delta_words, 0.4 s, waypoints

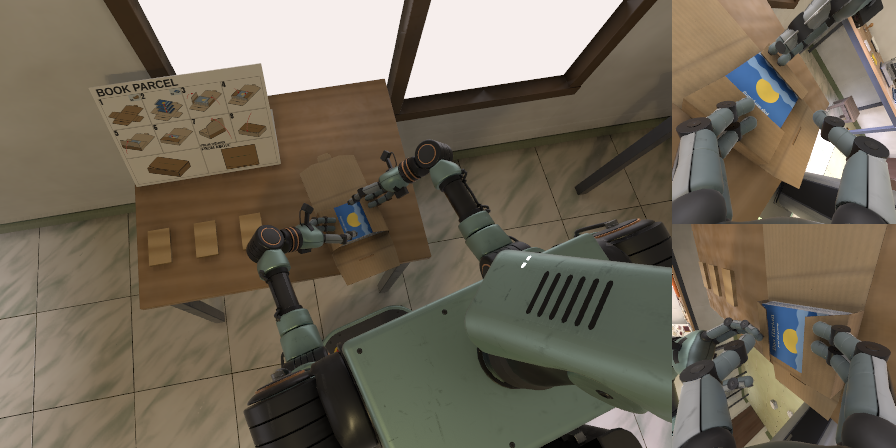R 88 1072 425, -68 71 -21, 65 71 29, 63, tips 0 -41 146, 12 39 147, -12 38 146. L 29 1069 344, 75 57 34, 66 -57 -50, 64, tips 0 42 145, 12 -40 146, -12 -39 146. Base. Camera 1151, 1 95 32, 100 -2 0

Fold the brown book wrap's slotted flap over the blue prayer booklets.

R right 4 down 16 away 2 tipnear 3 ccw 1 tipright 1 open 2t500500500i500502501m500502501 L left 3 down 10 near 13 tipaway 7 cw 8 tipleft 4 open 1t500500500i500500500m500498500 B500500500
